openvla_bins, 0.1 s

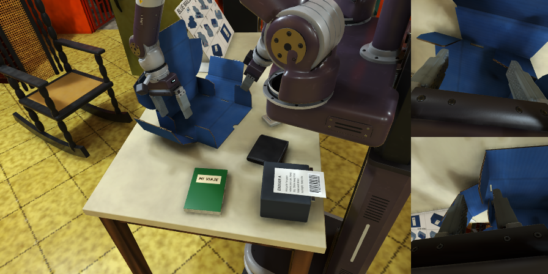R 145 -186 992, -20 40 90, -51 74 -44, 43. L -93 -76 917, 32 79 51, -78 -9 63, 94. Base. Camera 634, -11 -75 -66

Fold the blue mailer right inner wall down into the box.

128 128 128 128 128 128 116 128 128 128 128 128 128 255 128 128 128
